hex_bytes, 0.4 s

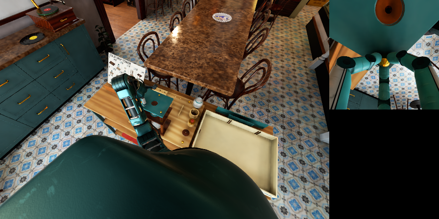R -138 578 403, 0 100 3, -36 2 -93, 12, tips 0 -14 151, 12 7 151, -12 7 151. Base. Head 38 59. Camera 933, 0 85 52, 100 0 0

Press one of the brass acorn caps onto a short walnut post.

7FD7FC7E1800800800D70800800800800800800800800800800800800800800
